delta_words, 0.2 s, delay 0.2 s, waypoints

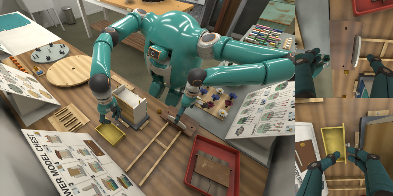R -163 569 353, 0 100 0, 64 0 77, 17, tips 0 -17 146, 12 16 146, -12 17 147. L 192 572 396, 0 100 0, -64 0 -77, 117, tips 0 68 146, 12 -67 147, -12 -67 147. Base. Camera 668, 1 76 65, 100 -1 0

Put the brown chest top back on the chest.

R right 2 down 30 near 2 tipaway 0 open 1t500500500i500500500m500501500 L up 1 open 1t500500501i500499500m500499500 B501500500
